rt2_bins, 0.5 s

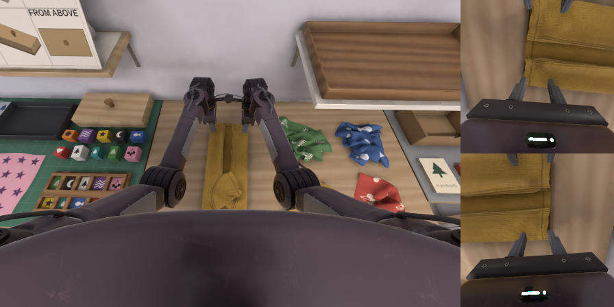R 602 -61 840, 0 11 -99, 100 -1 0, 45. L 606 75 840, -1 -10 -99, -100 1 0, 44. Base. Head 0 62. Camera 121 0 1483, 47 0 -89, 0 -100 0

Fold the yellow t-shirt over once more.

0 126 127 110 128 128 128 151 130 127 110 128 128 128 153 128 128 128 128 128
